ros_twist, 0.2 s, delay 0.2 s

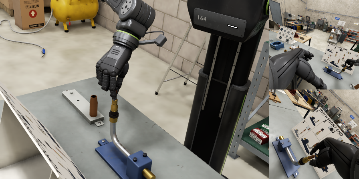R 646 -22 193, 0 0 -100, 99 11 0, 5, tips 7 26 105, 19 50 106, 5 37 61, -8 34 54, -18 33 49. L 399 313 401, 32 -71 -63, -89 -45 6, 81, tips 13 10 103, 18 -89 104, 3 -89 105, -11 -90 102, -24 -88 86. Base. Camera 1141 381 570, -71 -50 -49, -61 79 9

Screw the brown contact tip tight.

right_twist: {linear: {x: 0.000, y: 0.000, z: 0.000}, angular: {x: 0.00, y: 0.00, z: 0.00}}
right_gripper: {position: 0.000}
right_thumb: {thumb_x: 0.045, thumb_y: 0.046, thumb_z: -0.014}
right_index: {index_x: -0.024, index_y: -0.058, index_z: -0.021}
right_middle: {middle_x: 0.000, middle_y: 0.000, middle_z: 0.000}
right_ring: {ring_x: 0.000, ring_y: 0.000, ring_z: 0.000}
right_little: {little_x: 0.000, little_y: 0.000, little_z: 0.000}
left_twist: {linear: {x: 0.000, y: 0.000, z: 0.000}, angular: {x: 0.00, y: 0.00, z: 0.00}}
left_gripper: {position: 0.081}
left_thumb: {thumb_x: 0.000, thumb_y: 0.000, thumb_z: 0.000}
left_index: {index_x: 0.000, index_y: 0.000, index_z: 0.000}
left_middle: {middle_x: 0.000, middle_y: 0.000, middle_z: 0.000}
left_ring: {ring_x: 0.000, ring_y: 0.000, ring_z: 0.000}
left_little: {little_x: 0.000, little_y: 0.000, little_z: 0.000}
cmd_vel: {linear: {x: 0.000, y: 0.000}, angular: {z: 0.00}}
